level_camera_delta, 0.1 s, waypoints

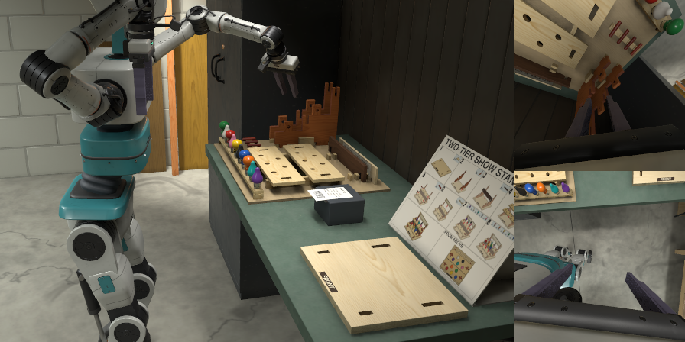R -278 415 1487, 0 100 0, 4 0 -100, 128. L 131 547 2146, 29 84 47, -85 -1 53, 36. Base. Camera 786, 1 37 93, 100 -2 0

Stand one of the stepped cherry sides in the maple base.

R500500501 L524525521506533494500
